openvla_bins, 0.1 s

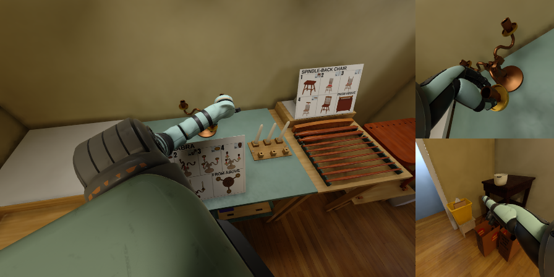R 648 656 34, 57 5 82, 65 58 -49, 0, tips 54 81 67, 19 68 88, 4 70 94. L 25 -84 828, 0 62 78, 53 67 -53, 25, tips 13 -20 104, 20 -57 106, 5 -58 105. Base. Head 54 50. Camera 786, 0 -64 -77

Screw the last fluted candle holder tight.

128 128 128 128 128 128 0 128 128 128 128 128 128 128 128 128 128 128 128 126 144 147 29 128 128 128 127 129 127 128 128 128 128 128 128 128 128
